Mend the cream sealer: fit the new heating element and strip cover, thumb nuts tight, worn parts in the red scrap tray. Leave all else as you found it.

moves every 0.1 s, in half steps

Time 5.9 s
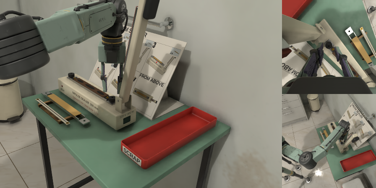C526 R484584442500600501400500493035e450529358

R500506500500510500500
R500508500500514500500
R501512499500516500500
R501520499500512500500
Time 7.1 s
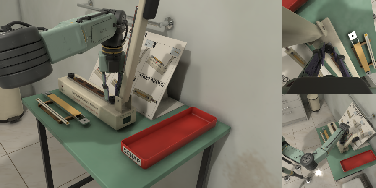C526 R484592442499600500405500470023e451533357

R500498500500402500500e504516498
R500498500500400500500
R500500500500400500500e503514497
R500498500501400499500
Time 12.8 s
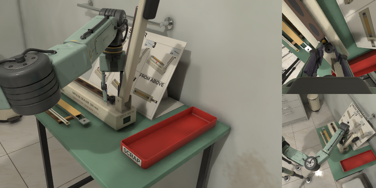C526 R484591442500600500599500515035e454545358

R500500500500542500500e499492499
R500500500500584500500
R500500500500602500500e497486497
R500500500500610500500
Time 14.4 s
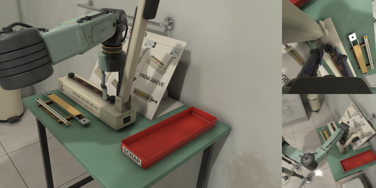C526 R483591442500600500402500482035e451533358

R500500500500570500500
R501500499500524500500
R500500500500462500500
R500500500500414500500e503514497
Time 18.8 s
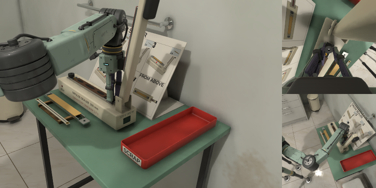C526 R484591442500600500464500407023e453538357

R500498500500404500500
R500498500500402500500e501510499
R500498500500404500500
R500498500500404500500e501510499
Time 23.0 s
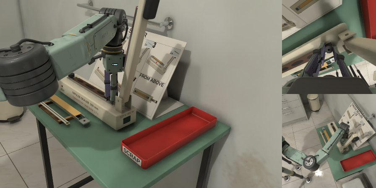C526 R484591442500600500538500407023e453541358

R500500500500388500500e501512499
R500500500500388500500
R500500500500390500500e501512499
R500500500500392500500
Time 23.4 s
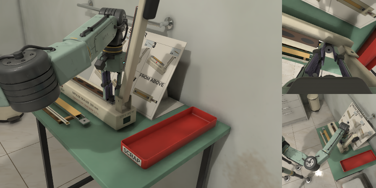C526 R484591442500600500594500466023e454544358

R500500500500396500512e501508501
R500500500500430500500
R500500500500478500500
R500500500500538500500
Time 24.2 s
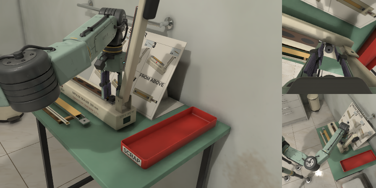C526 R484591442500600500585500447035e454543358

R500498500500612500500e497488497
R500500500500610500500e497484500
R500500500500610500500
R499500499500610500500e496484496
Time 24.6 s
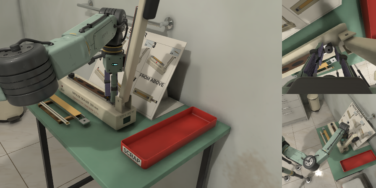C526 R484591442500600500517500401035e453541357

R499500499500610500500
R500500500500612500500e496482499
R500500500501610501500
R499500501501608501500e496484499
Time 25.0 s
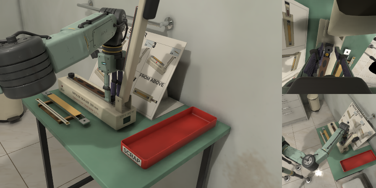C526 R484591442500600500438500421035e452537357

R500500500500604500478
R500500500500568500500
R500500500500522500500
R500500500500462500500e500500500
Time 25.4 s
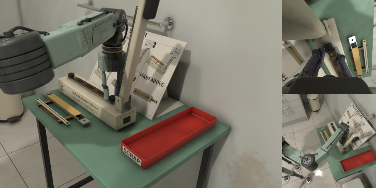C526 R484591442500600500408500462024e452535357

R500500500500414500500
R500500500500394500500e504516501
R500500500500390500500
R499500501500392500500e504518501
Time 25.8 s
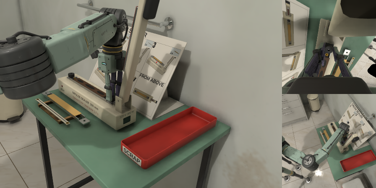C526 R484591442500600500448500414023e453538357

R499500501500392500500
R500500500500390500500e503512500
R500500500500390500500
R500500500500388500500e501510499
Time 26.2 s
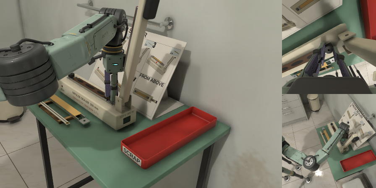C526 R484591442500600500538500408023e453541357

R499500501500390500500
R499500499500392500500e503514500
R499500499500390500500
R499500499500388500500e503512503
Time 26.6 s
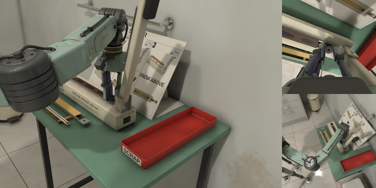C526 R484591442500600500594500467023e454544358

R499500499500398500512
R499500499500438500500
R499500499499478501500
R500500500
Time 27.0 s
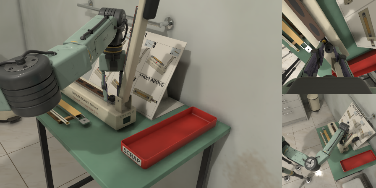C526 R484591442500600500599500516035e454546358

hold
hold
R500500500500542500500e499490499
R500500500500586500500
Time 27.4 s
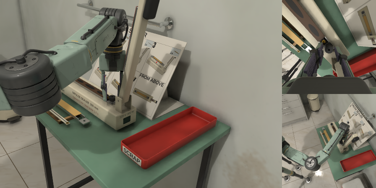C526 R484591442499600500599501511035e454545358

R500498500500602500500e497486497
R501500499500610500500
R501500499500610500500e497486497
R500500500500608500500
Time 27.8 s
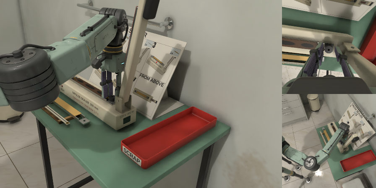C526 R484591442500600500572500430035e453543358

R500498500500612500500e496482496
R500500500500610500500
R499500499500608500500
R499500501500610500500e496486496
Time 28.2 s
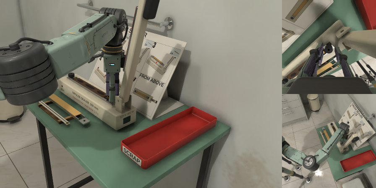C526 R484591442500600500497500400035e453540357

R500500500500612500500
R500500500500610500500e496480502
R499500501501608501500
R500498500500604500478e494482497
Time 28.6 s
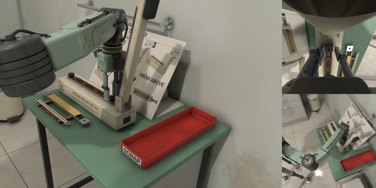C526 R484591442500600500431500428035e452536357

R500500500500570500500
R500500500500524500500
R500500500500462500500
R499500499500414500500e504514501
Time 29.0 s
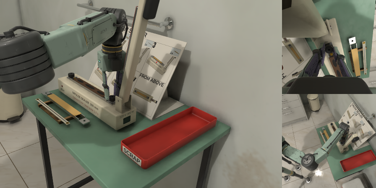C526 R484591442500600500413500450024e452536357

R500500500500394500500
R500500500500390500500e504516501
R501500499500388500500
R501500499500390500500e503512500
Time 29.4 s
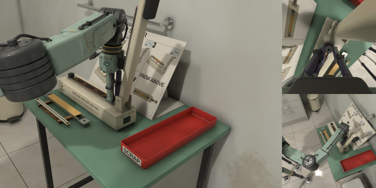C526 R484591442500600500476500403023e453539357

R500500500500390500500
R500500500500390500500e503514500
R500500500500390500500
R500500500500390500500e503512503
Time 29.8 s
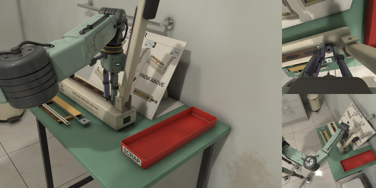C526 R484591442500600500548500412023e453543357

R500500500500390500500
R500500500500388500500e501510501
R500500500500388500500
R500500500500398500512e501506501
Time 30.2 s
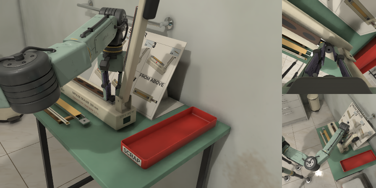C526 R484591442500600500599500487023e454545358

R500500500500434500500
R500500500500476500500
R500500500500536500500
R500500500500586500500e499492499
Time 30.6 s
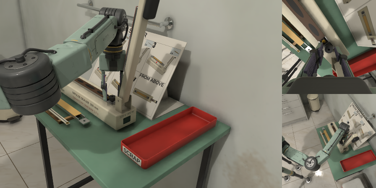C526 R484591442500600500600500504035e454545358

R500500500500606500500
R500500500500610500500e497486497
R500500500500610500500
R500500500500612500500e497486497
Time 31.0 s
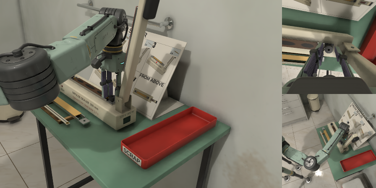C526 R484591442500600500571500430035e454543358

R500500500500610500500
R500500500500610500500e497486500
R499500499500608500500
R499498499500610500500e497486500
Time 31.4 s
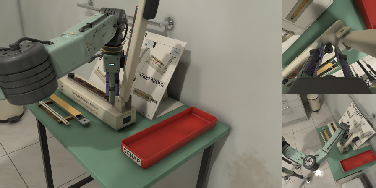C526 R484591442500600500496500400035e453540357

R500500500500610500500e496480499
R500500500500610500500
R500500500501610501500e496484499
R500500500501604501478
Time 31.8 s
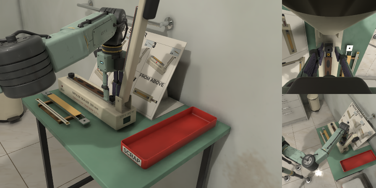C526 R484591442500600500423500436035e452536357

R500498500500566500500
R499500501500522500500
R499500501500462500500e500502500
R500500500500414500500
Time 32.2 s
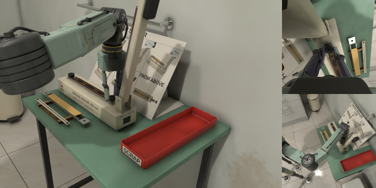C526 R484591442500600500413500451024e452535357

R500500500500392500500e504516498
R500500500500390500500
R500500500500390500500e504518501
R500500500500390500500e503514500
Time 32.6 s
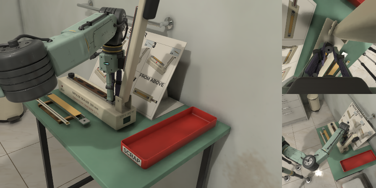C526 R484591442500600500477500403023e453539357

R500500500500390500500
R500500500500390500500e503514500
R499500501500388500500
R500500500500390500500e501508501
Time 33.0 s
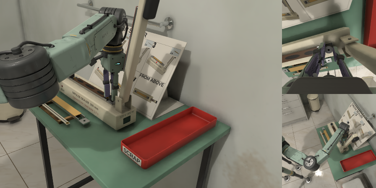C526 R484591442500600500557500418023e454543358

R500500500500390500500
R499500499500390500500e503510503
R499500499500392500500
R499500499500398500512e503512503
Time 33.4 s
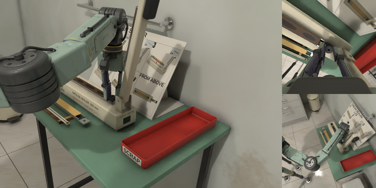C526 R484591442500600500599500487023e454545358

R499500499500436500500
R500500500500476500500
hold
hold
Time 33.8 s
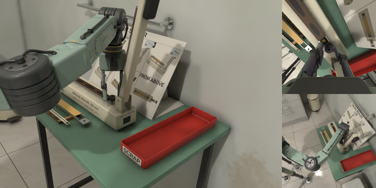C526 R484591442500600500599500516035e454546358

hold
R500500500500542500500e499492499
R500500500500586500500
R500500500500602500500e499488501
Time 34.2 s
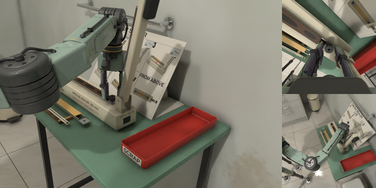C526 R484591442500600500597500474035e454545358

R500500500500608500500
R500500500500610500500e497488497
R500500500501610501500
R500500500500612500500e497486497
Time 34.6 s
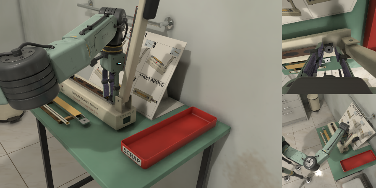C526 R484591442500600500546500411035e453543357

R500500500500610500500
R499500499500610500500e496480499
R499500499501608501500
R500498500501610501500e496484499
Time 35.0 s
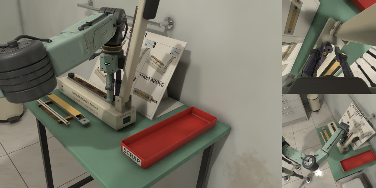C526 R484591442500600501465500406035e453539357

R500500500500610500500
R499500501500610500500e496482502
R499500501500602500465
R500500500500566500500
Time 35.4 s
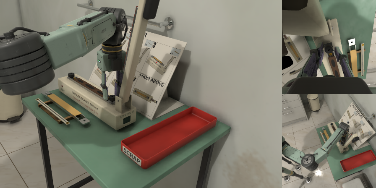C526 R483591442500600500409500458032e452536357

R500500500500522500500
R500500500500462500500e501502501
R500498500500414500500
R501498499500394500500e504516498
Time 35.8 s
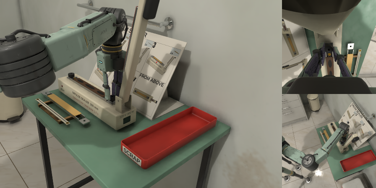C526 R484591442500600500431500428023e452537357

R501498499500388500500
R501498499500388500500e503514500
R500498500500390500500
R500496500500390500500e503512503
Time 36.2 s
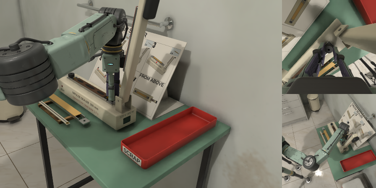C526 R484591442500600500508500400023e453540357

R500496500500390500500
R500496500500390500500e503510503
R500496500500388500500
R500496500500390500500e501508501
